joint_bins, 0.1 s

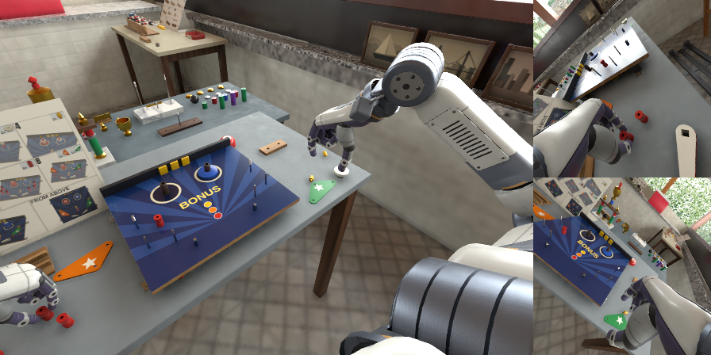R joints 146 110 -116 127 83 -87 15, 382 -441 1007, 0 0 -100, 100 10 0, 38, tips 15 11 125, 15 83 126, 6 43 74, -10 40 66, -22 39 60. L joints 44 35 -38 95 76 -80 -37, 549 135 825, 0 -1 -100, -26 97 -1, 6, tips 15 -31 124, 15 -60 126, 6 -43 74, -10 -40 66, -21 -39 59. Torso joints 615. Base. Head -39 40. Camera 115 -54 1335, 59 -49 -65, -64 -77 0

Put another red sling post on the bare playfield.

128 128 128 128 128 128 128 100 128 128 128 128 128 128 128 128 128 128 128 128 128 128 128 128 128 128 128 128 128 128 0 128 126 127 128 130 127 128 128 128 128 128 128 128 128 128 128 128 128 128 128 128
